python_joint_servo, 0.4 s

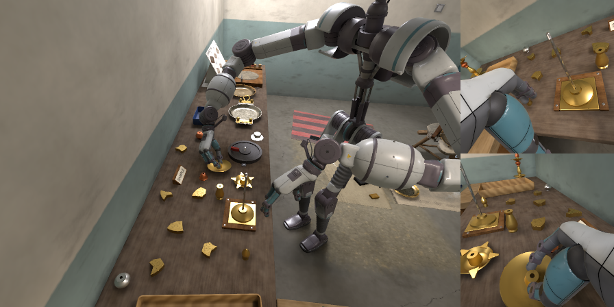R joints 74 46 -97 82 126 -25 -19, 676 -126 24, -28 49 -82, 87 50 0, 6, tips 22 37 152, 38 72 155, 9 55 86. L joints 43 63 -50 119 34 -65 54, 604 300 143, 0 0 -100, -100 0 0, 119, tips 22 14 152, 30 -130 154, 6 -130 154. Torso joints 549. Base. Camera 1062 763 839, -36 -70 -61, -90 43 4
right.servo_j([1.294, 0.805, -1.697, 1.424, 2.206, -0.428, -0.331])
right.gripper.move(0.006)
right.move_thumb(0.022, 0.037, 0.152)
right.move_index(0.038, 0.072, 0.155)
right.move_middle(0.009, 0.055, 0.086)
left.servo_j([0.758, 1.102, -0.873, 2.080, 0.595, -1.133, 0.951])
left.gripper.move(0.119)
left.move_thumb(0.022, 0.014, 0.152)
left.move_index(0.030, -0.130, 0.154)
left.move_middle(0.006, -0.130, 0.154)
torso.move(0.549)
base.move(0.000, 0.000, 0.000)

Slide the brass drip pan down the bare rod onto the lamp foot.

right.servo_j([1.303, 0.814, -1.698, 1.439, 2.199, -0.426, -0.321])
right.gripper.move(0.000)
right.move_thumb(0.028, 0.063, 0.144)
right.move_index(0.030, 0.044, 0.141)
right.move_middle(0.009, 0.055, 0.080)
left.servo_j([0.758, 1.102, -0.873, 2.082, 0.594, -1.135, 0.952])
